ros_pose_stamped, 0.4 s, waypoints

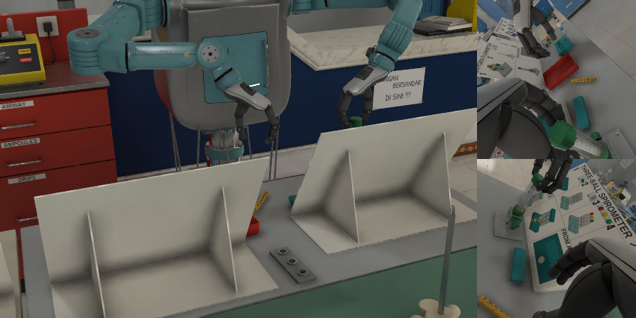R 452 -78 188, 0 0 -100, 67 74 0, 48, tips 15 15 124, 24 78 126, 7 78 125. L 480 184 197, 0 1 -100, -16 99 1, 43, tips 15 -18 124, 23 -76 125, 7 -76 125. Base. Camera 1703 -603 684, -86 33 -38, 37 93 -3
right_pose: {position: {x: 0.4525, y: -0.0775, z: 0.1876}, orientation: {x: -0.357, y: -0.934, z: -0.002, w: 0.001}}
right_gripper: {position: 0.0483}
right_thumb: {thumb_x: 0.0152, thumb_y: 0.0149, thumb_z: 0.1239}
right_index: {index_x: 0.0241, index_y: 0.0779, index_z: 0.1255}
right_middle: {middle_x: 0.0070, middle_y: 0.0784, middle_z: 0.1250}
left_pose: {position: {x: 0.4797, y: 0.1841, z: 0.1973}, orientation: {x: 0.083, y: -0.997, z: -0.004, w: 0.000}}
left_gripper: {position: 0.0431}
left_thumb: {thumb_x: 0.0151, thumb_y: -0.0176, thumb_z: 0.1244}
left_index: {index_x: 0.0233, index_y: -0.0756, index_z: 0.1254}
left_middle: {middle_x: 0.0067, middle_y: -0.0758, middle_z: 0.1248}
base: {forward: 0.0000, left: 0.0000, turn_left: 0.000}

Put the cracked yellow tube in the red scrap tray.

right_pose: {position: {x: 0.4525, y: -0.0776, z: 0.1876}, orientation: {x: -0.357, y: -0.934, z: -0.002, w: 0.001}}
right_thumb: {thumb_x: 0.0153, thumb_y: 0.0148, thumb_z: 0.1239}
right_index: {index_x: 0.0240, index_y: 0.0788, index_z: 0.1255}
right_middle: {middle_x: 0.0069, middle_y: 0.0785, middle_z: 0.1250}
left_pose: {position: {x: 0.4788, y: 0.1833, z: 0.1976}, orientation: {x: 0.346, y: -0.938, z: 0.001, w: 0.000}}
left_gripper: {position: 0.0427}
left_thumb: {thumb_x: 0.0155, thumb_y: -0.0179, thumb_z: 0.1243}
left_index: {index_x: 0.0232, index_y: -0.0757, index_z: 0.1254}
left_middle: {middle_x: 0.0067, middle_y: -0.0759, middle_z: 0.1248}
base: {forward: 0.0000, left: -0.0001, turn_left: 0.000}
